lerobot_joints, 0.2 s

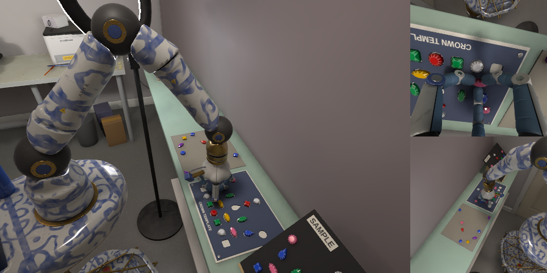R joints 16 34 -18 113 17 36 -91, 423 -216 846, -1 0 -100, 70 72 -1, 16, tips 0 -16 132, 14 7 132, -15 7 132. Torso joints 523. Base. Camera 43 -568 1467, 55 58 -60, 73 -68 1
{"j1.pos": 15.6, "j2.pos": 34.5, "j3.pos": -18.4, "j4.pos": 113.1, "j5.pos": 17.3, "j6.pos": 35.6, "j7.pos": -90.9, "grip.pos": 11, "thumb_x.pos": 0.0, "thumb_y.pos": -15.7, "thumb_z.pos": 132.3, "index_x.pos": 13.6, "index_y.pos": 6.9, "index_z.pos": 132.4, "middle_x.pos": -14.6, "middle_y.pos": 7.4, "middle_z.pos": 132.2, "t1.pos": 523.2, "forward.pos": 0.0, "left.pos": 0.0, "turn_left.pos": 0.0}

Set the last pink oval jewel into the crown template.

{"j1.pos": 15.7, "j2.pos": 34.6, "j3.pos": -18.2, "j4.pos": 113.1, "j5.pos": 17.2, "j6.pos": 35.4, "j7.pos": -91.4, "grip.pos": 13, "thumb_x.pos": 0.0, "thumb_y.pos": -17.7, "thumb_z.pos": 132.3, "index_x.pos": 15.6, "index_y.pos": 7.9, "index_z.pos": 132.4, "middle_x.pos": -16.6, "middle_y.pos": 8.4, "middle_z.pos": 132.2, "t1.pos": 523.1, "forward.pos": 0.1, "left.pos": 0.0, "turn_left.pos": 0.0}
